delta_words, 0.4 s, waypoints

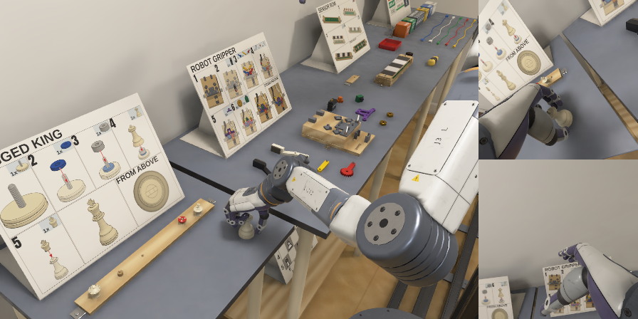R 132 228 1085, -68 66 -32, -53 -15 83, 96, tips 15 -12 123, 21 106 124, 4 106 125, -13 107 122, -28 104 102. L 42 689 725, 0 100 0, 88 0 -48, 43, tips 15 -18 124, 24 -75 125, 6 -76 126, -10 -40 66, -21 -39 59. Camera 719, 2 57 82, 100 -3 0

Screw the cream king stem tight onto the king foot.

R right 0 L right 1 near 2 close 24t500488500i500512500m500513499r500500500l500500500
